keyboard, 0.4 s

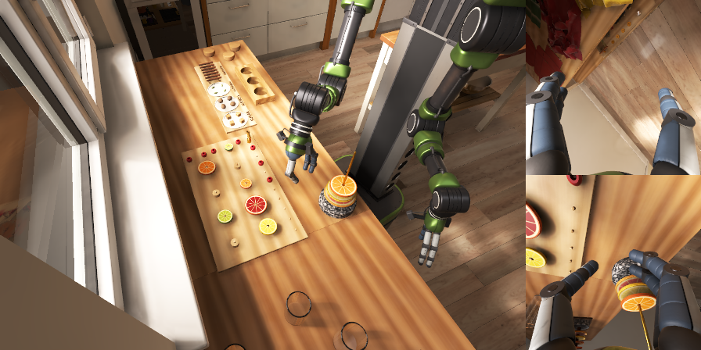R 118 703 551, 17 98 -13, 68 -2 73, 43, tips 0 -30 146, 12 30 147, -12 30 147. L 538 923 401, -8 89 -45, 39 45 81, 126, tips 0 75 145, 12 -74 147, -12 -74 147. Base. Camera 1640, 0 79 61, 100 0 0

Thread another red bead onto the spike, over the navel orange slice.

R> a59 f25 w21 i4 e7 j4 x10 thumb 0 5 -1 index 0 -5 -1 middle 0 -4 -1
